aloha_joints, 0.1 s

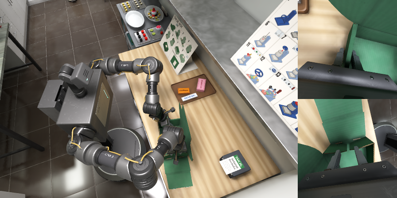R joints 112 25 -120 98 -67 16 63, 546 -222 88, 1 0 -100, -99 -14 -1, 43. L joints 106 -10 -119 100 -68 -14 27, 527 -5 36, 45 6 -89, 14 -99 0, 24. Torso joints 695. Base. Camera 489 -530 1183, -9 53 -84, 100 3 -9
[1.851, -0.169, -2.083, 1.745, -1.186, -0.237, 0.472, 0.22, 1.953, 0.445, -2.102, 1.716, -1.166, 0.282, 1.099, 0.39, 0.695, 0.000, 0.000, 0.000]

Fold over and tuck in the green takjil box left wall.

[1.854, -0.191, -2.093, 1.738, -1.205, -0.257, 0.500, 0.09, 1.936, 0.442, -2.113, 1.701, -1.161, 0.281, 1.085, 0.40, 0.694, 0.000, 0.000, 0.000]
